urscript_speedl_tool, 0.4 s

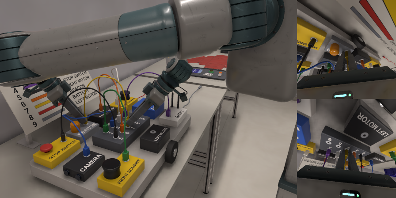R -66 416 783, -65 76 5, -7 0 -100, 12. L -254 427 820, 49 85 17, -32 0 95, 12. Base. Camera 542, 0 39 92, 100 0 0

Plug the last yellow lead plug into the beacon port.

speedl(in_tool([0.001, 0.000, 0.002, 0.00, -0.01, 0.00]), a=5) # right
rq_move(255) # right
speedl(in_tool([0.002, 0.000, 0.002, 0.00, -0.01, 0.00]), a=5) # left
rq_move(255) # left
set_base([0.000, 0.000, 0.000])
